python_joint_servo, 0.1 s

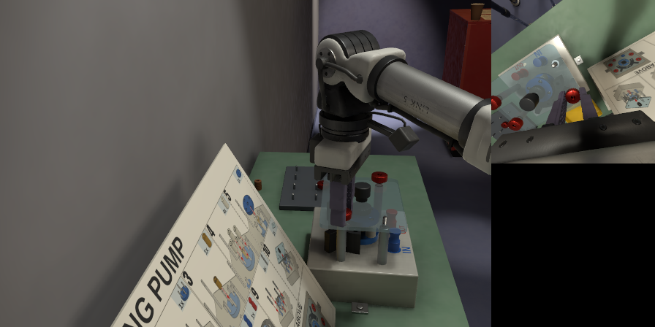R joints -72 96 75 120 77 100 147, 639 82 992, 0 0 -100, 29 96 0, 24. Torso joints 620. Base. Camera 645 715 1348, 19 -90 -40, -98 -18 -5
arm.servo_j([-1.256, 1.674, 1.311, 2.090, 1.351, 1.742, 2.572])
arm.gripper.move(0.024)
torso.move(0.620)
base.move(0.000, 0.000, 0.000)

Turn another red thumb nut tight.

arm.servo_j([-1.249, 1.651, 1.293, 2.088, 1.362, 1.769, 2.855])
arm.gripper.move(0.039)
